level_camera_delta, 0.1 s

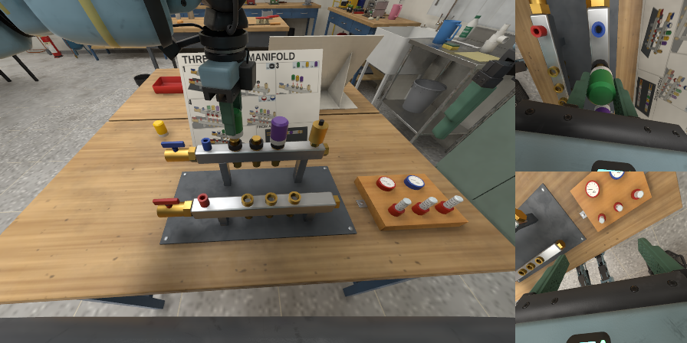R 328 147 194, -1 100 0, 96 1 -29, 110. L -50 204 314, -1 100 0, 21 0 98, 36. Base. Head 0 49. Camera 407, 0 75 66, 100 0 0

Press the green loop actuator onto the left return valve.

R500500500 L498502499500500500464 B500500500
